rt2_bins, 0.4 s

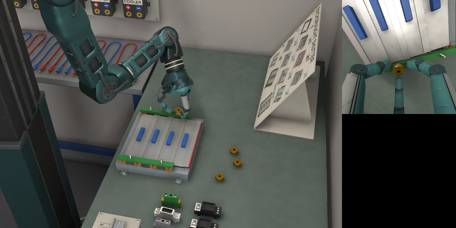R 332 196 69, 0 0 -100, -51 86 0, 40, tips 0 -29 152, 24 14 152, -24 14 152. Base. Camera 419 -914 1022, -8 75 -66, 100 7 -4

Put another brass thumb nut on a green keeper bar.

0 128 128 138 128 128 131 181 128 129 128 128 128 128 128 128 128 128 128 128
